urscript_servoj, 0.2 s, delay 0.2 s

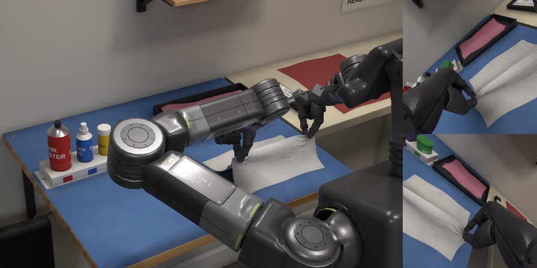R joints 132 52 -103 127 72 -76 78, 494 -165 79, 1 2 -100, 100 3 1, 0, tips 15 32 124, 18 45 124, 6 45 63, -10 43 56, -22 42 51. L joints 118 29 -88 119 67 -90 88, 495 41 78, 1 -1 -100, -100 4 -1, 0, tips 15 -33 124, 18 -47 124, 6 -45 63, -10 -43 56, -22 -42 51. Torso joints 126. Base. Camera -438 806 880, 69 -49 -53, -55 -83 5
servoj([2.3046, 0.9056, -1.7968, 2.2222, 1.2523, -1.3229, 1.3532]) # right
rq_move(255) # right
set_thumb([0.015, 0.032, 0.124]) # right
set_index([0.018, 0.045, 0.124]) # right
set_middle([0.006, 0.045, 0.063]) # right
set_ring([-0.010, 0.043, 0.056]) # right
set_little([-0.022, 0.042, 0.051]) # right
servoj([2.0675, 0.5092, -1.5288, 2.0808, 1.1724, -1.5710, 1.5351]) # left
rq_move(255) # left
set_thumb([0.015, -0.033, 0.124]) # left
set_index([0.018, -0.047, 0.124]) # left
set_middle([0.006, -0.045, 0.063]) # left
set_ring([-0.010, -0.043, 0.056]) # left
set_little([-0.022, -0.042, 0.051]) # left
set_torso([0.126])
set_base([0.000, 0.000, 0.0000])

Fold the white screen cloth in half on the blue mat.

servoj([2.3999, 0.9317, -1.7124, 2.2662, 1.4003, -1.4095, 1.3311]) # right
set_thumb([0.017, 0.050, 0.118]) # right
set_index([0.021, 0.031, 0.117]) # right
set_little([-0.021, 0.041, 0.051]) # right
servoj([2.1490, 0.5042, -1.4398, 2.1237, 1.2992, -1.6595, 1.5614]) # left
set_thumb([0.017, -0.051, 0.118]) # left
set_index([0.021, -0.030, 0.116]) # left
set_middle([0.006, -0.044, 0.063]) # left
set_ring([-0.011, -0.043, 0.055]) # left
set_little([-0.021, -0.041, 0.051]) # left
set_base([0.000, 0.000, -0.0002])
